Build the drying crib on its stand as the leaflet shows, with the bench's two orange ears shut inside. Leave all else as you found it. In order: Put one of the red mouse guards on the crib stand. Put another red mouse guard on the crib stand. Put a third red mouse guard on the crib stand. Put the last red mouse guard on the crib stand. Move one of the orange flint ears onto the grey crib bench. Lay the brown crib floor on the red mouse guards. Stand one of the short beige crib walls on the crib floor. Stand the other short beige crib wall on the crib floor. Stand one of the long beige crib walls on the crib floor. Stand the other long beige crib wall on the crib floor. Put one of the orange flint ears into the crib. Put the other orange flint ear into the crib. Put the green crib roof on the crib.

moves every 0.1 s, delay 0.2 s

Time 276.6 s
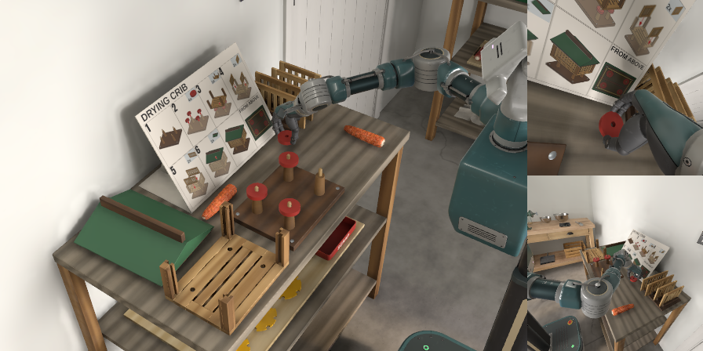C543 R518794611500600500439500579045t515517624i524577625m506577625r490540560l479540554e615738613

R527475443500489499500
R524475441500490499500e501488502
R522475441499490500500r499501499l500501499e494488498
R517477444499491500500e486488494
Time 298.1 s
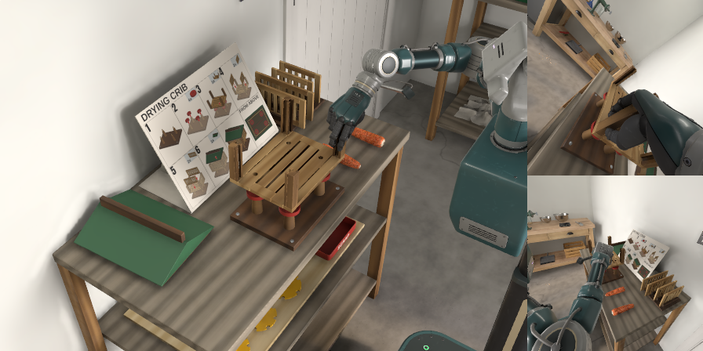C543 R549765565472595490446475419018t516530624i525563626m505563626r490543556l478542551e647739620

hold
Rt502532486r500501499l501498502
hold
Rl502498502
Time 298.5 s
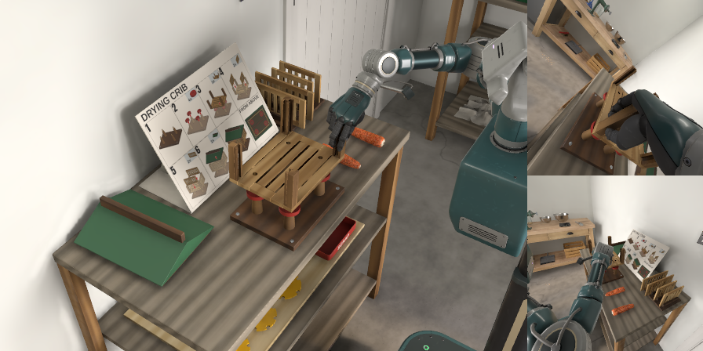C543 R549765565471595489446475419018t516530624i525563626m505563626r490543556l478541552e648739620

Rl502498502
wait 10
R500500498
R500502498
R501504498
R501504498499499501500
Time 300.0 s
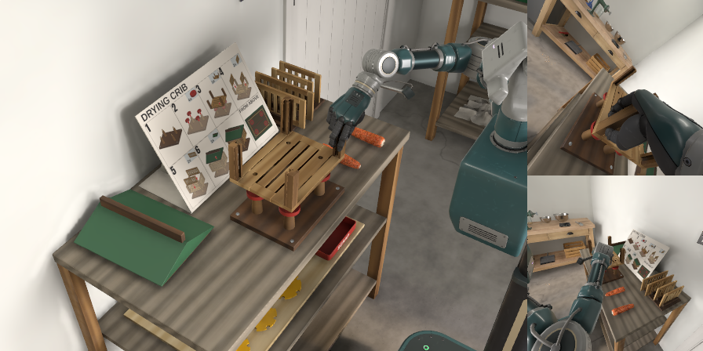C543 R549765565471595489446475419018t516530624i525563626m505563626r490543556l480538553e648739620

R501504498
R500504498
R500505498
R501504499499499501500
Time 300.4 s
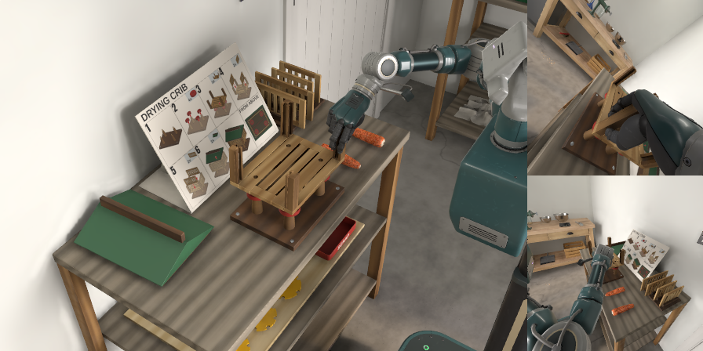C543 R549767565472595488447474419018t516530624i525563626m505563626r490543556l480538553e648741619

R501504499
R501504499
R500505498
R500505498
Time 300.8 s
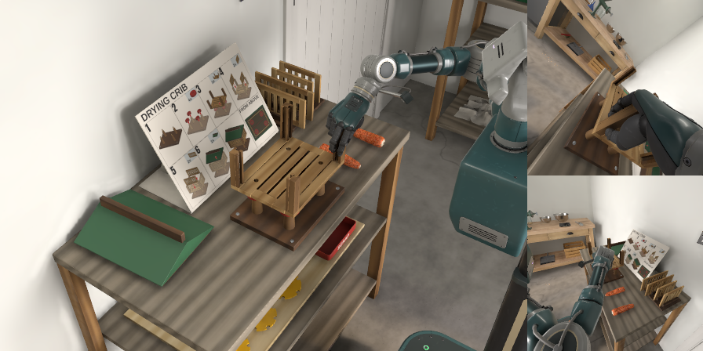C543 R549769565472595488448474419018t516530624i525563626m505563626r490543556l480538553e648742619

R500504498
R500504498
R500504498
R500504498500500501500
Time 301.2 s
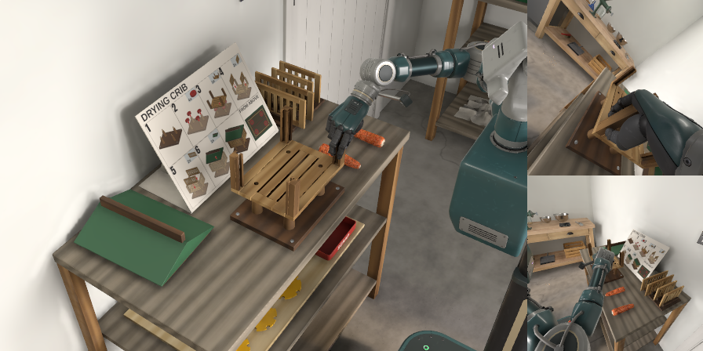C543 R549772565472595488448474419018t516530624i525563626m505563626r490543556l480538553e648743619

R500503498
hold
hold
hold
